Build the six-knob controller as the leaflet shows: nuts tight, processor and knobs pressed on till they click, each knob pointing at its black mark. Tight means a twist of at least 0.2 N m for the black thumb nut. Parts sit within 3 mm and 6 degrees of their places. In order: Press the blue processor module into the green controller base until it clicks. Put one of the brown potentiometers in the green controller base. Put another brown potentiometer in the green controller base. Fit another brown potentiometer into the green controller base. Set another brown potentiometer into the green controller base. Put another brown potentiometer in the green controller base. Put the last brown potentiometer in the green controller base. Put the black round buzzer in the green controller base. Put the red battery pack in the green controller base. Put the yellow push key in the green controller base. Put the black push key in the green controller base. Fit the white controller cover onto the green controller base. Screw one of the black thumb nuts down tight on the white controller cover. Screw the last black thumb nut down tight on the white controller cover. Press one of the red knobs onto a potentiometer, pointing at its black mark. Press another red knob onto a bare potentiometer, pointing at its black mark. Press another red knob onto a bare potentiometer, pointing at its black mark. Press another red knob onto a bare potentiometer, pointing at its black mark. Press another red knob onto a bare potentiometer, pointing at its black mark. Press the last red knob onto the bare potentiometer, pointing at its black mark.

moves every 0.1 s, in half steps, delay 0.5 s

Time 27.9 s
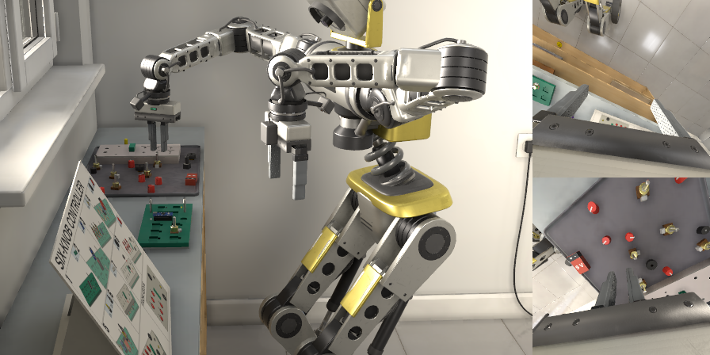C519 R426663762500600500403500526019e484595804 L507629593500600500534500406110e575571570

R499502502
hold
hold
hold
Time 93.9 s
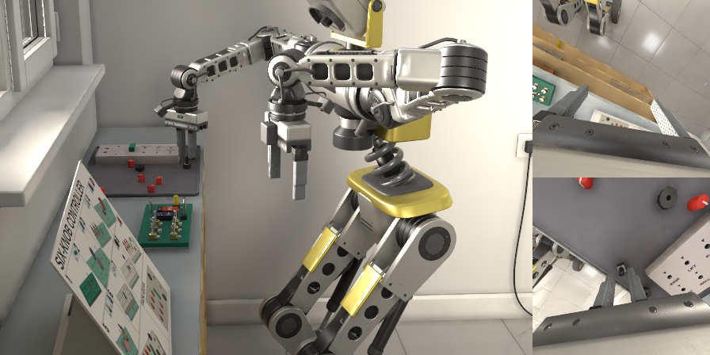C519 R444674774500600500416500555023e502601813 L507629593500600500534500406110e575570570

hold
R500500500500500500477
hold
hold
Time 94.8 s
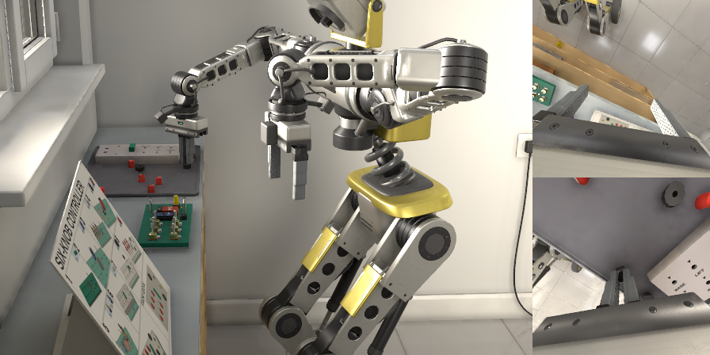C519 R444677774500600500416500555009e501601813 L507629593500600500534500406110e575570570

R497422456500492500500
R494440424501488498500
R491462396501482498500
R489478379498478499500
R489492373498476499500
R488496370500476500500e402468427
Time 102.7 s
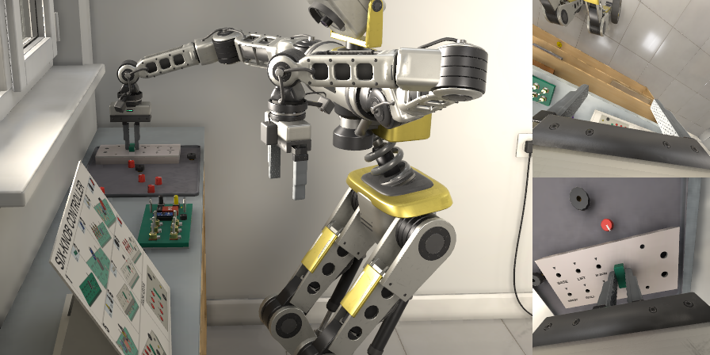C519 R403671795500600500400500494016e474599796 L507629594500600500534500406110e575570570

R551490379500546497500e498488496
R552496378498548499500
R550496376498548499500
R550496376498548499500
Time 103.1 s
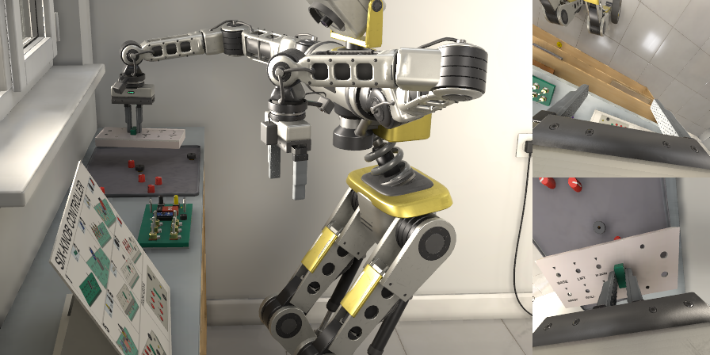C519 R409657781499600500401499512016e479595801 L507629593500600500534500406110e575570570

R551498375498548499500
R551498375498548499500
R550496376498548499500e453480444
R549496378498548499500e450476432
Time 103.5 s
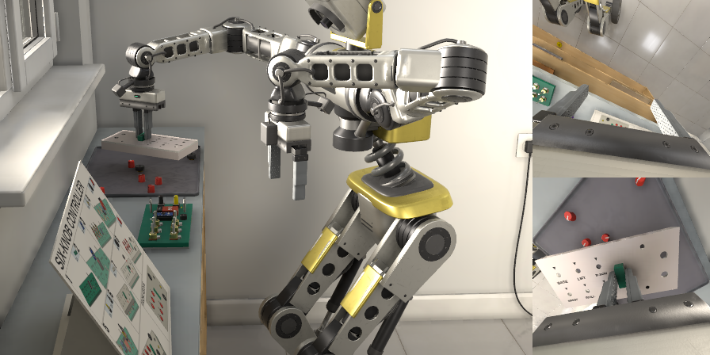C519 R419655755499600500411499546016e477594799 L507629593500600500534500406110e575570570

R549496378498548499500e452476426
R550496376498548499500
R550496376500548500500
R551498379500548500500
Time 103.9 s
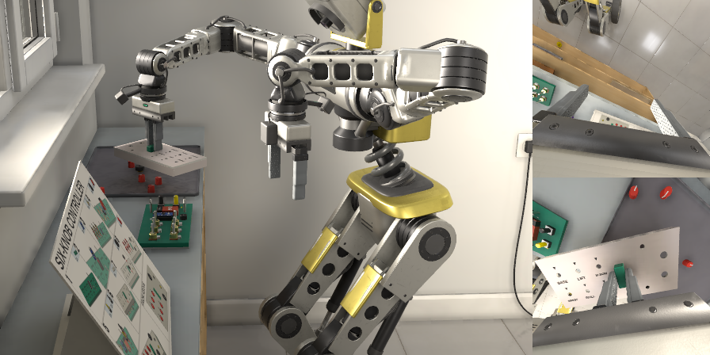C519 R430655728500600500433499574016e468591789 L507629593500600500534500406110e575570570

R547502384498544499500
R544512394498538499500
R536526413497528500500
R527534437499520502500e492508433
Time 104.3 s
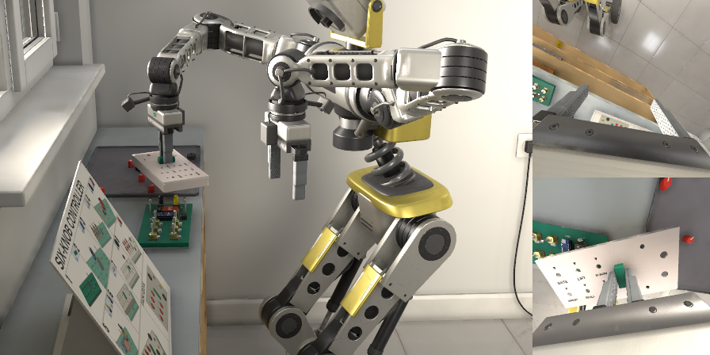C519 R441654702500600501463499593016e457586770 L507629593500600500534500406110e575570570

R513524467500510500500
R503508487
hold
R500500500
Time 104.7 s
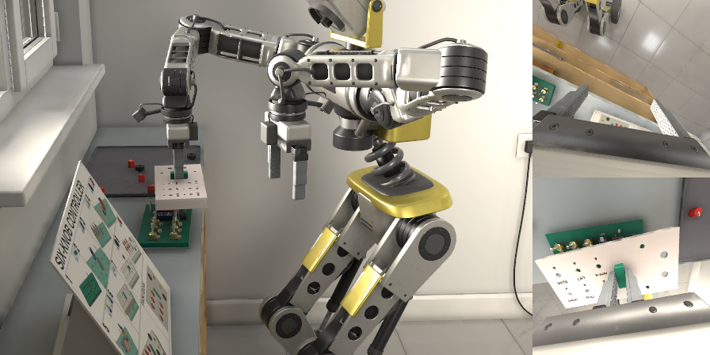C519 R450657679500600500490500600016e452587749 L507629593500600500534500406110e575570570

hold
hold
R476500498
R453502498
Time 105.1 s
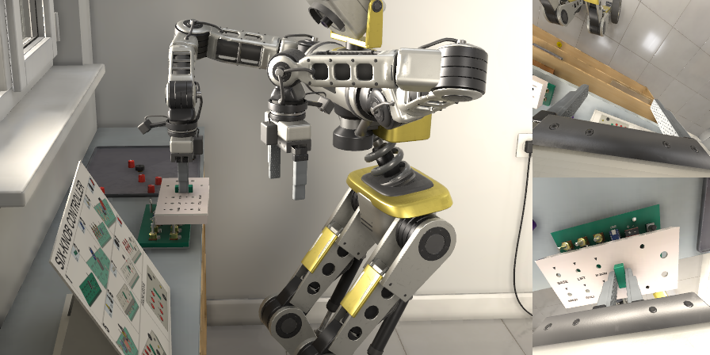C519 R452660674500600500494500600016e451587744 L507629593500600500534500406110e575570570

R451508497
R463516498
R480522499
R493526499
R500522500
R500516500
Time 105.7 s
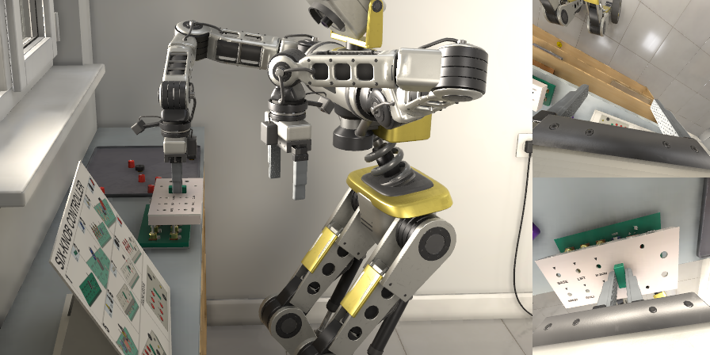C519 R445661674500600500494500600016e451589744 L507629593500600500534500406110e575570570

R500512500
R500510500
hold
hold
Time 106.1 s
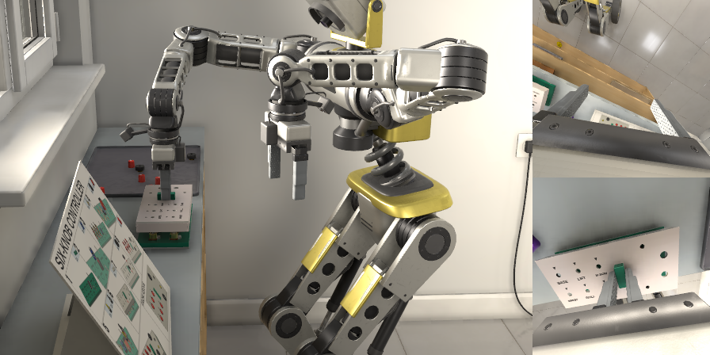C519 R442666674500600500494500600016e451592743 L507629593500600500534500406110e575570570

hold
R500508500
R500516500
R500514500
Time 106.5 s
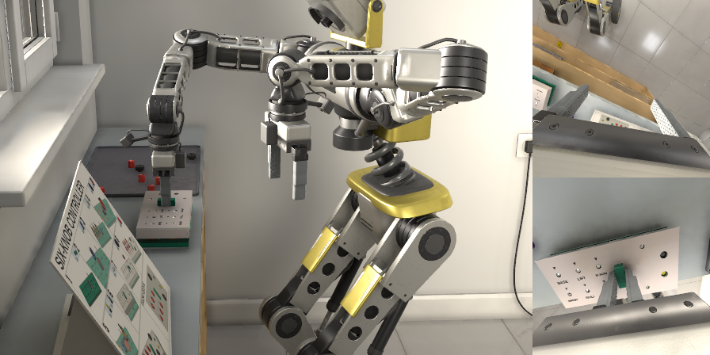C519 R442669674500600500494500600016e451593742 L507629593500600500534500406110e575570570

hold
hold
R500502500500500500510
R500502500500500500509
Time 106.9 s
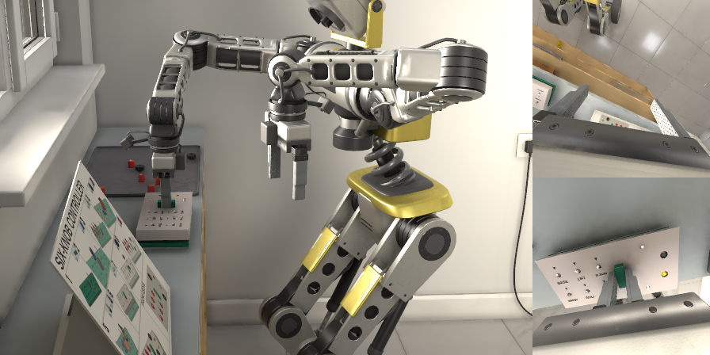C519 R442670674500600500494500600016e450594742 L507629593500600500534500406110e575570570

hold
hold
hold
hold
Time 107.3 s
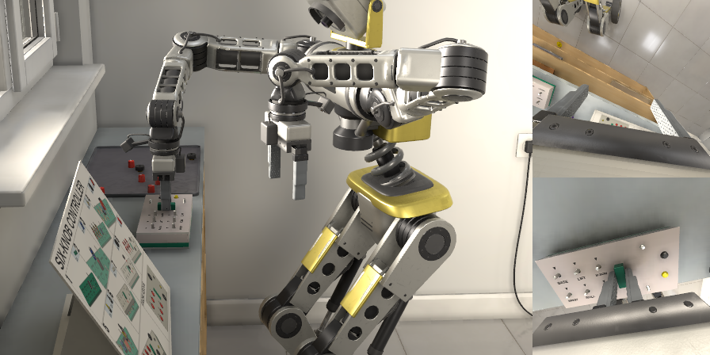C519 R442671674500600500494500600025e450594742 L507629593500600500534500406110e575570570

R501466508500496500500
R501436524500488500513
R503438561500470500500
R502464597500450500500
R502486619500440500500e524490617
R503498628500434500500e536498621
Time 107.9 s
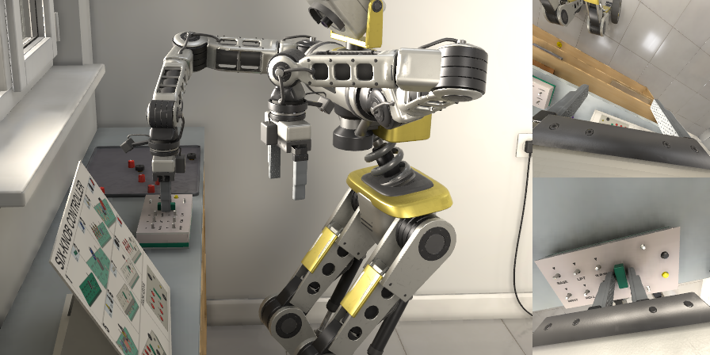C519 R442669674500600500493500600025e451593743 L507629593500600500534500406110e575570570

R503504631501432498500e548508623
R503506631501432498500e558512616
R503506631501432498500
R503504631500432500500
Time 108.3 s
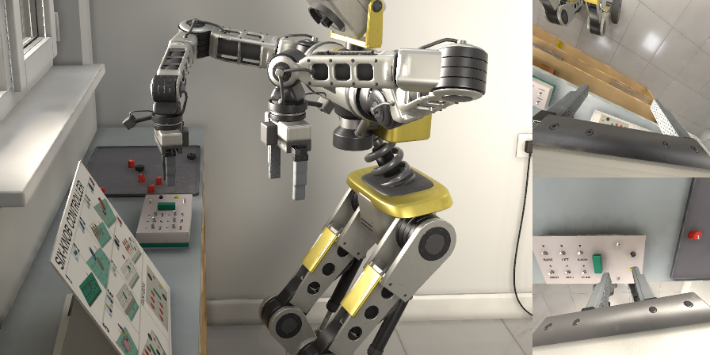C519 R442659693499600500462500592038e454588762 L507629593500600500534500406110e575570570

R503504631500432500500
R503506631502430501500
R502506629503430500500
R502504629503432500500
